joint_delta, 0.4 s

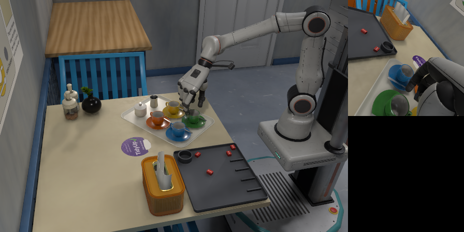R joints 28 -1 118 26 60 -101, 531 -103 834, 0 0 -100, 84 55 0, 41, tips 21 23 171, 21 109 172, 9 62 105, -14 57 94, -30 55 84. Torso joints 299. Base. Camera 951 1082 1655, -22 -79 -57, -97 25 3

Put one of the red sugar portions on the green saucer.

R445455543503406657485t503511483i503488484m500500500r500500500l500500499 B500500500
